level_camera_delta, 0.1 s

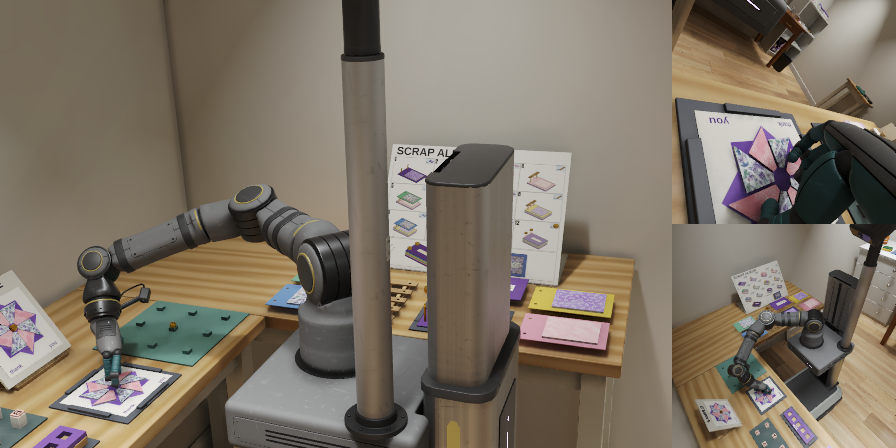R -428 726 1249, 2 100 -8, 22 -8 -97, 28, tips 13 12 91, 13 67 92, 5 36 62. Base. Camera 734, -2 34 94, 100 5 0

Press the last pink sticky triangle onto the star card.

R501508500500500500501t500500500i500500500m500500500 B500500500
